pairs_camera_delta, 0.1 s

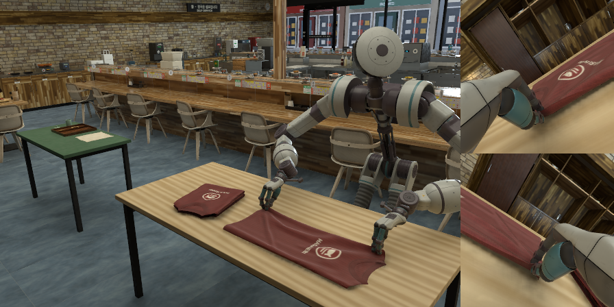R 189 277 2011, -30 95 -4, -66 -23 -72, 0, tips 23 50 153, 31 67 155, 4 58 153. L 606 393 1598, -30 95 -3, 66 23 72, 0, tips 22 -44 154, 30 -63 155, 6 -65 154. Base. Camera 909, -4 -95 -30

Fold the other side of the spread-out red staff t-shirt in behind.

R: position x=+9 y=-1 z=+3 thumb thumb_x=+4 thumb_y=+36 thumb_z=-17 index index_x=-2 index_y=-27 index_z=-13 middle middle_x=+3 middle_y=-9 middle_z=-5 | L: position x=+11 y=-1 z=+3 grip=+1 thumb thumb_x=+4 thumb_y=-42 thumb_z=-19 index index_x=-3 index_y=+28 index_z=-13 middle middle_x=+1 middle_y=+11 middle_z=-6
